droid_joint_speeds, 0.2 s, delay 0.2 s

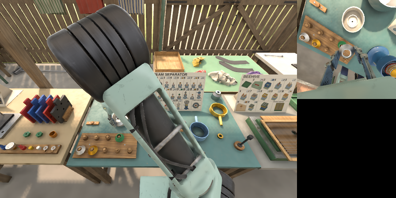R joints -62 34 -28 108 22 43 -25, 391 306 175, 1 1 -100, 73 -68 0, 55. Torso joints 422. Base. Camera 0 135 766, 69 0 -73, 0 -100 0

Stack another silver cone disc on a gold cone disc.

[0.33, -0.38, -0.19, 0.33, -0.16, 0.02, -0.45, 0.63, -0.003, 0.000, 0.000, 0.00]
